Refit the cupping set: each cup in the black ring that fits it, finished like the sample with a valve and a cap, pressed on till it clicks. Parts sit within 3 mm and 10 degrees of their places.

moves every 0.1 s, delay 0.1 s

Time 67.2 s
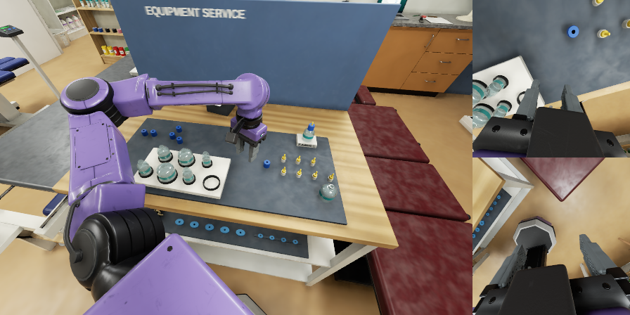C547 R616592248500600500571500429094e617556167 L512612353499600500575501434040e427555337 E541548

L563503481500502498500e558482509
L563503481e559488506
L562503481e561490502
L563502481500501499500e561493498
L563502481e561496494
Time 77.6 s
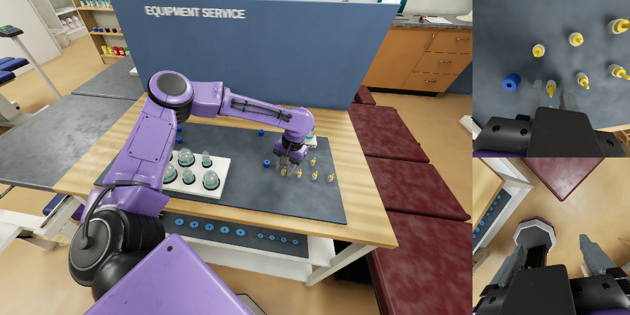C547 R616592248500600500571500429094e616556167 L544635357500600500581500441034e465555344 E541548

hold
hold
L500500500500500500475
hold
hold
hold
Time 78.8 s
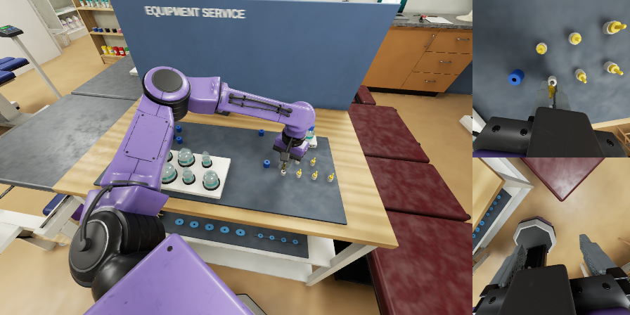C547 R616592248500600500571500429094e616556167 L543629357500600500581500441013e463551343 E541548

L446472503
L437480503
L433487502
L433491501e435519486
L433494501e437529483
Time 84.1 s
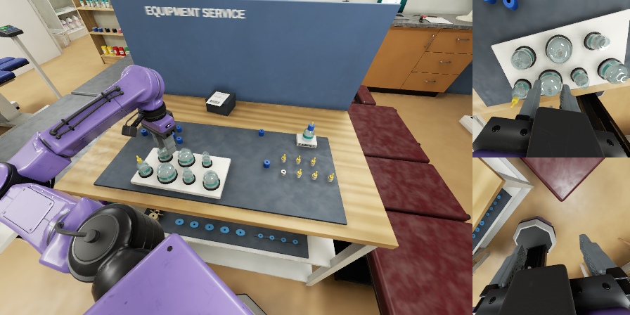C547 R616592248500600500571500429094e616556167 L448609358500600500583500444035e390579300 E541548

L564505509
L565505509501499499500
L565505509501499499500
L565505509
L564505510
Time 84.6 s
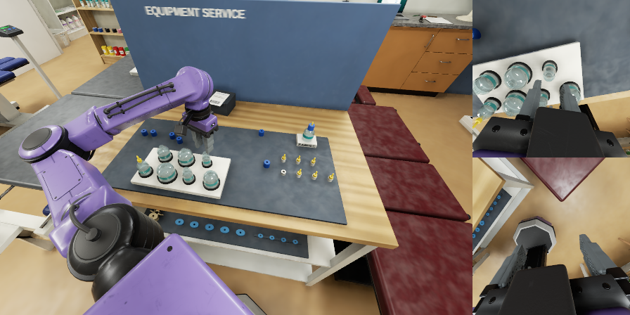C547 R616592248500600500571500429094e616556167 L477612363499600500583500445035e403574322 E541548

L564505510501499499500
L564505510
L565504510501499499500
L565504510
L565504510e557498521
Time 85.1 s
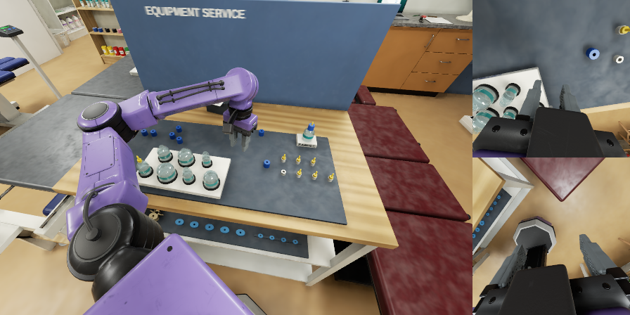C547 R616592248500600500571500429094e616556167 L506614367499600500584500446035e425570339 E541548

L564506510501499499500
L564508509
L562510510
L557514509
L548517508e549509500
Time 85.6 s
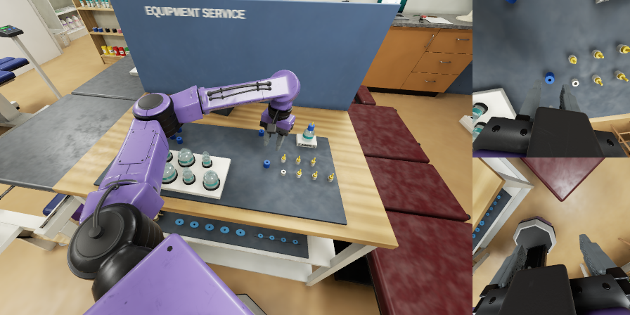C547 R616592248500600500571500429094e616556167 L535618371499600499585500447035e453568347 E541548

L533519506501499499500
L518518504
L506511503
hold
hold
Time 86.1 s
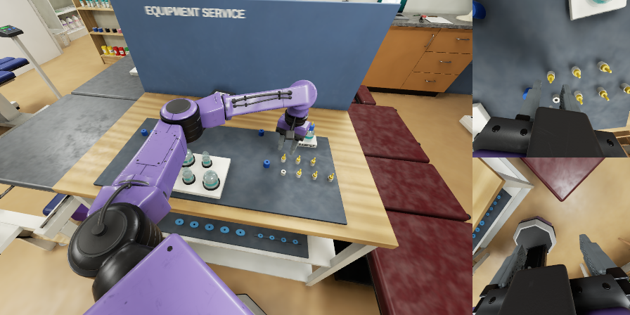C547 R616592248500600500571500429094e616556167 L547625373500600500585500447035e468572346 E541548

hold
hold
L500508501
L499516501
L499523500
L500524500
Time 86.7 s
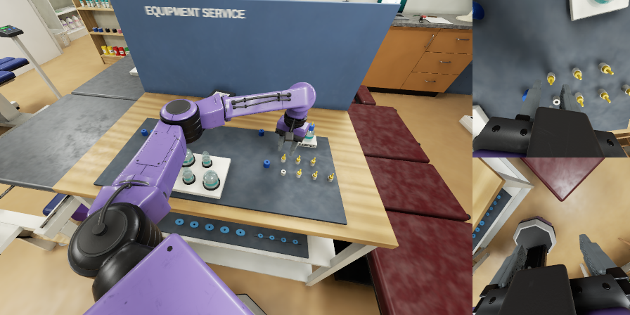C547 R616592248500600500571500429094e616556167 L547627373500600500585500447035e467573347 E541548

L500521500e501511500
L500516500e501509500
L500509500e500506500
Le500502500
hold
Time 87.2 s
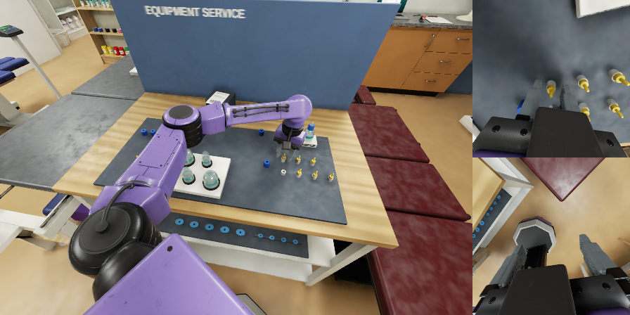C547 R616592248500600500571500429094e616556167 L547635373500600500585500448035e467576346 E541548

hold
hold
L500500500500500500475
hold
hold
hold
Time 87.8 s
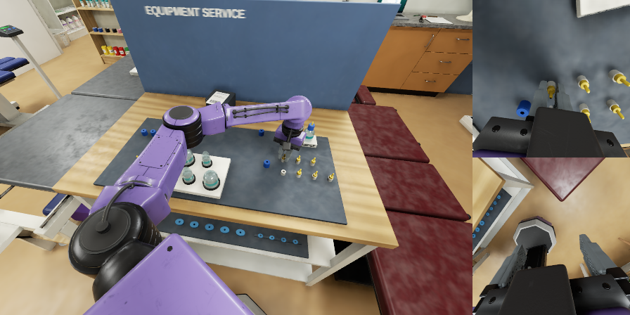C547 R616592248500600500571500429094e616556167 L547636373500600500585500448013e467577346 E541548

L499498500
L499492500500500500496
L499484500
L494475500
L485470500e486490502
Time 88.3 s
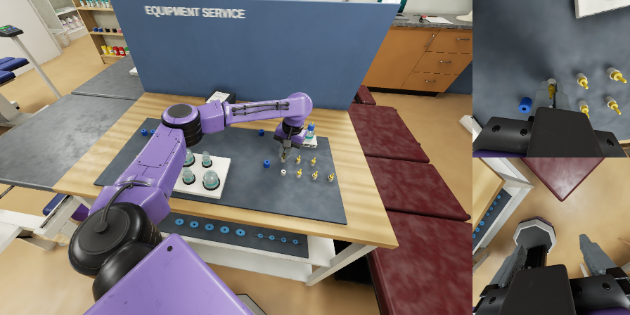C547 R616592248500600500571500429094e616556167 L546632373500600500585500447013e467575346 E541548

L467471500
L451475500500499500500
L438481500
L434486499499498501500
L432489499e440500488
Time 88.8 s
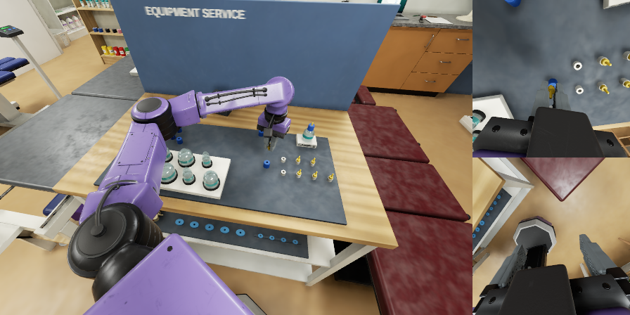C547 R616592248500600500571500429094e617557167 L528621373501600501586500448013e451571347 E541548

L433491499499498501500
L432491499499498501500
L432491500499497501500
L431491499
L432491499499498501500
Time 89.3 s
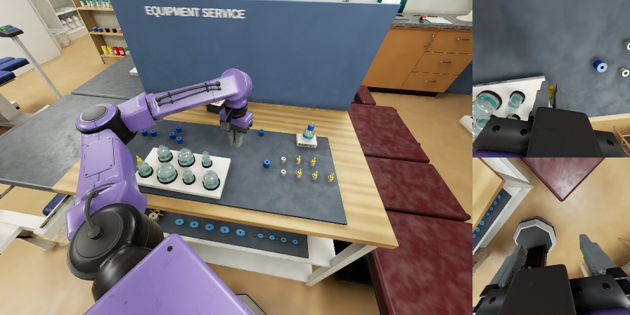C547 R616592248500600500571500429094e616556167 L498616373501600501587500451013e424571339 E541548

L432491499499498501500
L432492500
L432492500500498501500
L432491500500498501500
L432491499e470506463
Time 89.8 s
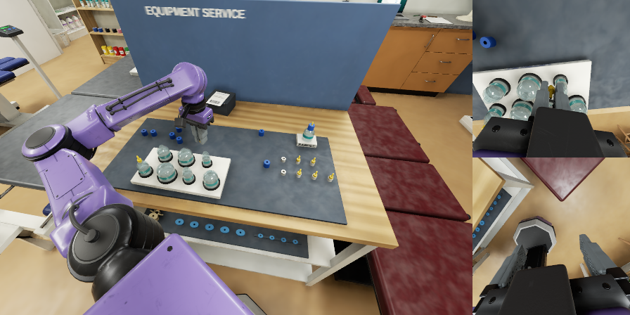C547 R616592248500600500571500429094e616556167 L467612373501600501589500454013e404574323 E541548

L432492499499498501500
L436495499
L442497500
L456501500500499501500
L470504500
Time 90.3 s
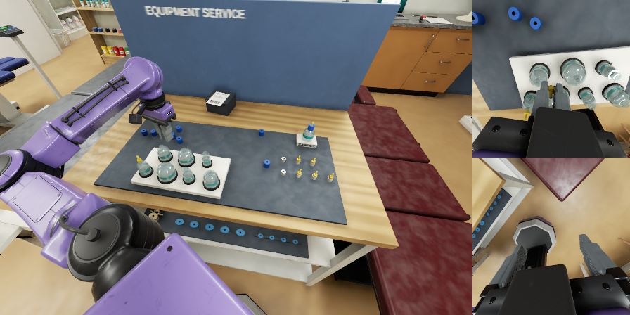C547 R616592248500600500571500429094e617556167 L439609372501600500590500456013e393577307 E541548

L485504500
hold
L499500500500500500500
L500500500
hold
L500501500
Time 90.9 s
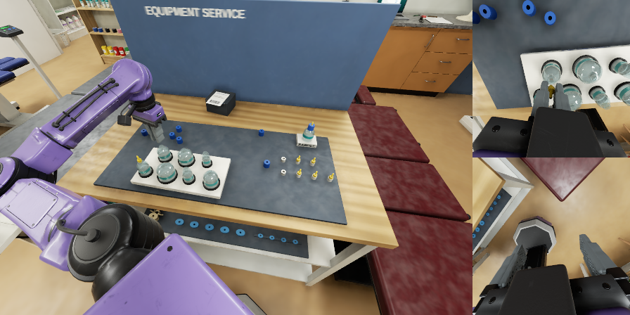C547 R616592248500600500571500429094e616556167 L433611372500600500590500456013e391578303 E541548

L500506500
L500512500
L500516500
L500517500
L500514500
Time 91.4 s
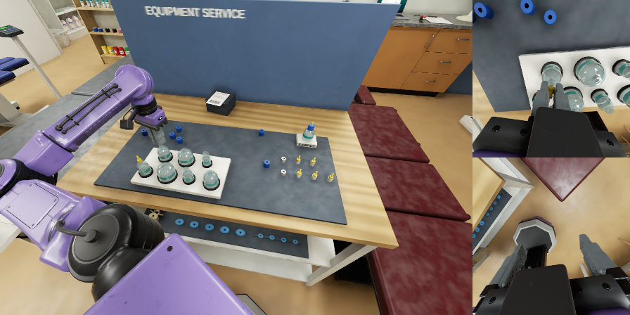C547 R616592248500600500571500429094e616556167 L433615372500600500590500456013e391579302 E541548

L500510500
hold
L500502499
hold
hold
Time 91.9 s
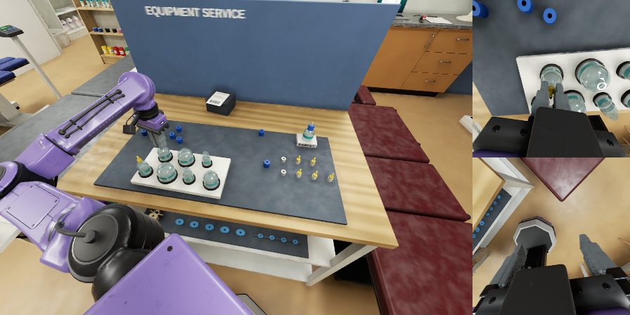C547 R616592248500600500571500429094e616556167 L433618372500600500590500456013e391580302 E541548

L500500500
L500500500500500500522
hold
hold
hold
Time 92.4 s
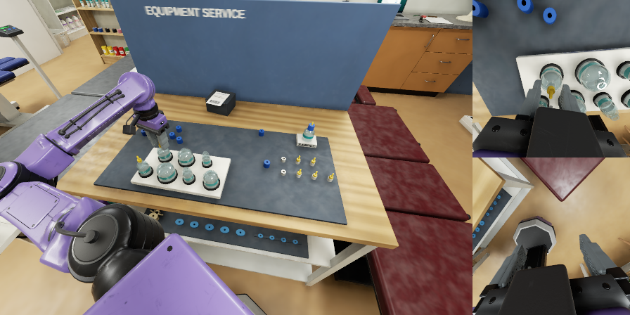C547 R616592248500600500571500429094e616556167 L433618372500600500590500456035e391580301 E541548

L500498500
L500490500
L501481500
L505472500
L512470500
L528474500
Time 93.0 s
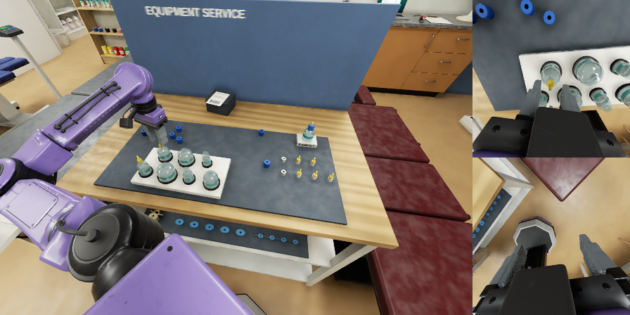C547 R616592248500600500571500429094e617556167 L434611372500600500590500456035e391579303 E541548

L544483500
L557494499
L561501499
L563506499
L563508499
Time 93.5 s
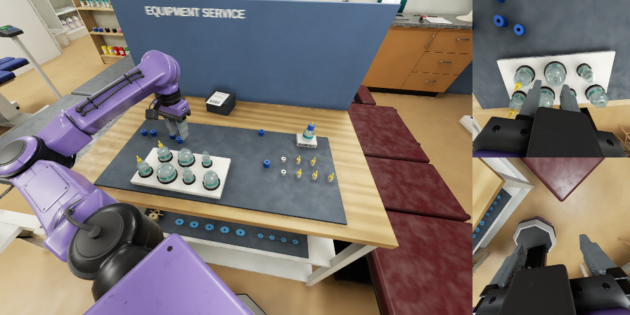C547 R616592248500600500571500429094e616556167 L456606372499600500590501456035e397574314 E541548

L563509499
L563510499
L563510499
L563510499
L563509499
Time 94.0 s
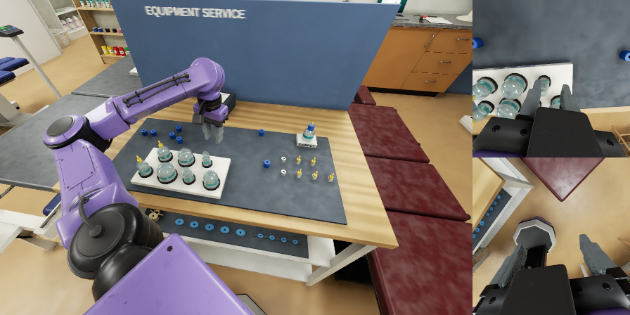C547 R616592248500600500571500429094e616556167 L484610372499600500590501456035e411572330 E541548

L563509500500501499500
L563509500
L563509500
L563509499501500499500e553501518
L563509500
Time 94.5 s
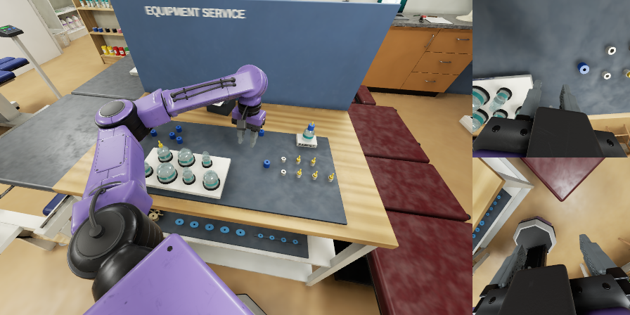C547 R616592248500600500571500429094e616556167 L513615371499600499590500455035e433570342 E541548

L564510499
L563510500
L563510500e560505502
L562510500
L557511500
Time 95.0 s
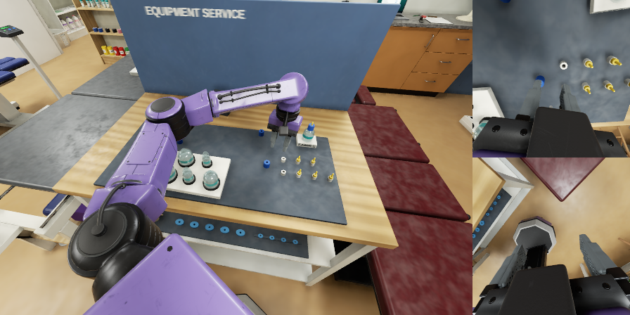C547 R616592248500600500571500429094e616557167 L542619371499600499590500456035e459571347 E541548

L550512500
L536512501
L523511501
L511507502
L504503502501501499500
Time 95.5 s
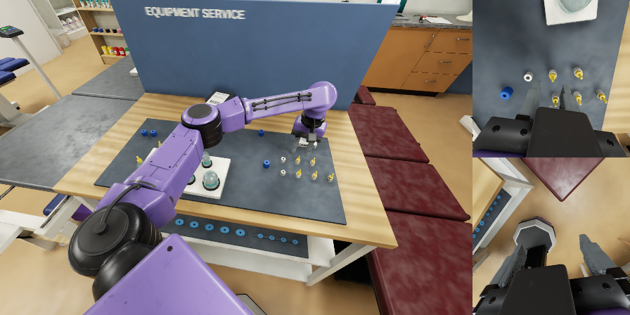C547 R615592248500600500571500429094e616557167 L560625371499600499590500456035e480573344 E541548

hold
hold
hold
L499507500
L499515501e499510500
L499523501e500515500
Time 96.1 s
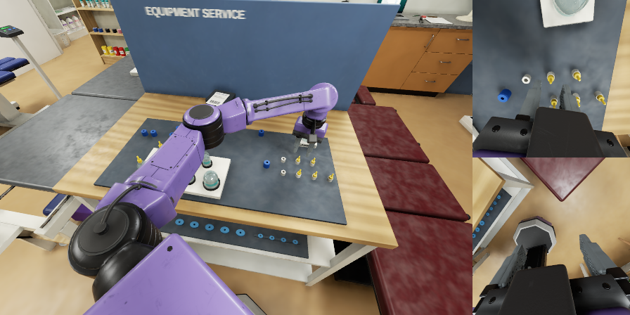C547 R616592248500600500571500429094e616557167 L560626371500600500589500455035e481574343 E541548

L500524501
L500521500
L499516500
hold
hold
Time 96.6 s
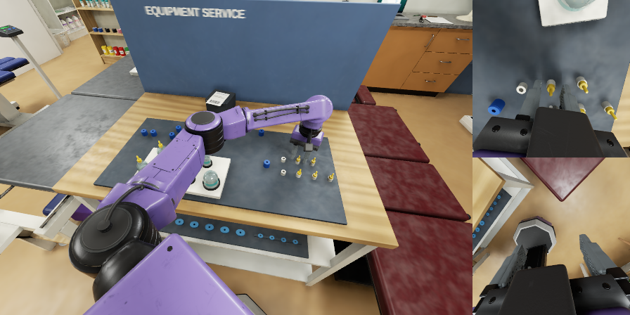C547 R616592248500600500571500429094e616556167 L560635371500600500589500455035e481579343 E541548

L500500500
hold
hold
L500500500500500500475
hold
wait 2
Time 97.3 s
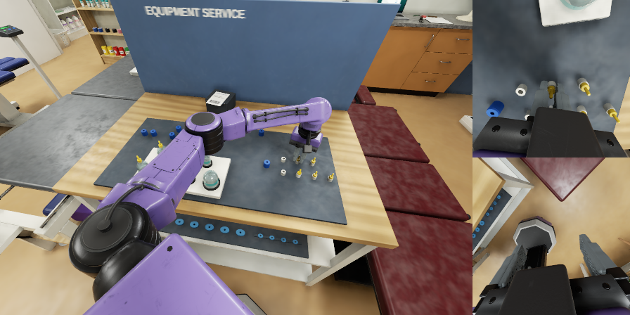C547 R616592248500600500571500429094e616556167 L560636371500600500589500455013e481579343 E541548

L500496500
L500489500500500500496
L497480499
L491472498
L478470496e475489508
L462473494
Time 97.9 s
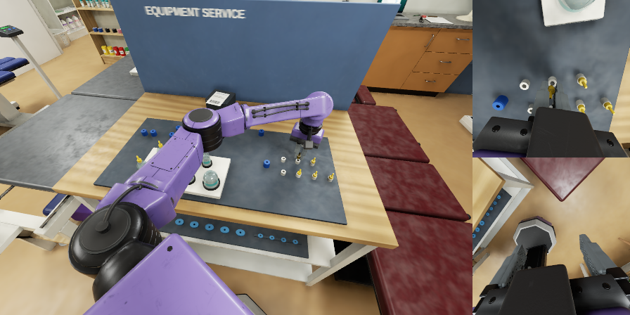C547 R615592248500600500571500429094e616556167 L559630371500600500589500455013e479576344 E541548

L447479492
L438484490
L435488489e437496502
L435490488e437498496
L435492489e437501491
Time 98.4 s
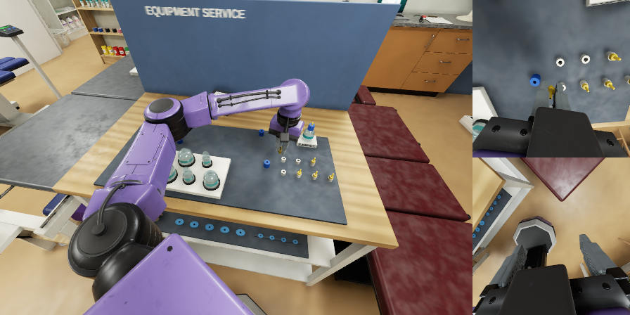C547 R616592248500600500571500429094e617556167 L537620367501600501589499455013e455572347 E541548

L435493489
L435492489
L435492489
L434492489
L435492489
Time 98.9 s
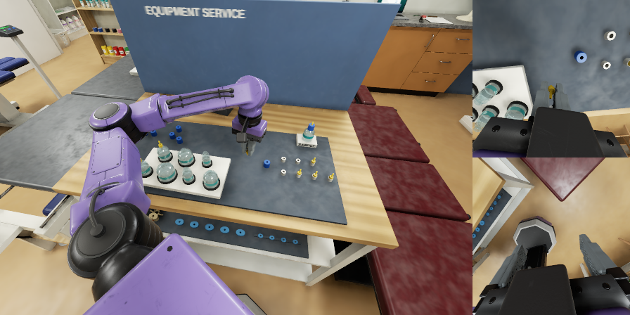C547 R616592248500600500571500429094e616556167 L508616362501600501589499455013e427571340 E541548

L435492489
L435492489
L435492489
L435492489
L435492489e463507449
